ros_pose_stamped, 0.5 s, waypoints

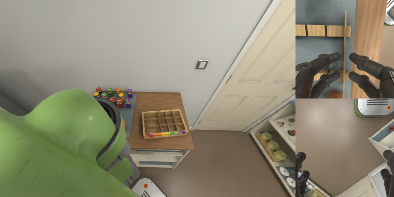R 379 -370 1065, 0 0 -100, 0 100 0, 126, tips 18 -74 147, 18 74 147, -18 74 147, -18 -74 147. L 133 559 942, 0 0 -100, -78 -63 0, 13, tips 19 15 146, 18 -15 146, -18 -15 146, -18 15 146. Base. Head 42 47. Camera 90 54 1670, 51 46 -73, 67 -74 0
right_pose: {position: {x: 0.3786, y: -0.3697, z: 1.0654}, orientation: {x: 0.000, y: -1.000, z: 0.000, w: 0.001}}
right_gripper: {position: 0.1261}
right_thumb: {thumb_x: 0.0184, thumb_y: -0.0738, thumb_z: 0.1467}
right_index: {index_x: 0.0184, index_y: 0.0736, index_z: 0.1467}
right_middle: {middle_x: -0.0184, middle_y: 0.0736, middle_z: 0.1467}
right_ring: {ring_x: -0.0184, ring_y: -0.0736, ring_z: 0.1467}
left_pose: {position: {x: 0.1334, y: 0.5590, z: 0.9416}, orientation: {x: -0.902, y: 0.431, z: 0.000, w: 0.001}}
left_gripper: {position: 0.0134}
left_thumb: {thumb_x: 0.0187, thumb_y: 0.0146, thumb_z: 0.1463}
left_index: {index_x: 0.0184, index_y: -0.0147, index_z: 0.1463}
left_middle: {middle_x: -0.0184, middle_y: -0.0147, middle_z: 0.1463}
left_ring: {ring_x: -0.0184, ring_y: 0.0149, ring_z: 0.1461}
base: {forward: 0.0000, left: 0.0000, turn_left: 0.000}
head: {pan: 0.733, tilt: 0.822}

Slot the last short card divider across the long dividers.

right_pose: {position: {x: 0.3790, y: -0.3701, z: 1.0651}, orientation: {x: 0.000, y: -1.000, z: 0.000, w: 0.001}}
left_pose: {position: {x: 0.1319, y: 0.5603, z: 0.9154}, orientation: {x: -0.901, y: 0.433, z: 0.001, w: 0.002}}
left_gripper: {position: 0.0012}
left_thumb: {thumb_x: 0.0187, thumb_y: 0.0079, thumb_z: 0.1463}
left_index: {index_x: 0.0184, index_y: -0.0084, index_z: 0.1463}
left_middle: {middle_x: -0.0184, middle_y: -0.0084, middle_z: 0.1463}
left_ring: {ring_x: -0.0184, ring_y: 0.0087, ring_z: 0.1462}
base: {forward: 0.0005, left: -0.0006, turn_left: -0.001}
head: {pan: 0.730, tilt: 0.821}
